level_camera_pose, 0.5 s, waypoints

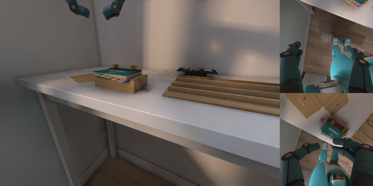R -99 -76 292, 1 100 0, 99 -1 11, 30, tips 0 -24 129, 12 23 131, -12 23 131. L -210 -112 125, 0 100 0, 98 0 -22, 126, tips 0 75 145, 12 -74 147, -12 -74 147. Base. Camera 92, 0 35 94, 100 0 0
R475481323501600500599499511030t500500500i500500500m500500500 L448472281500600500598500478126t500500500i500500500m500500500 B500500500

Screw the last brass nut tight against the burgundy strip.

done
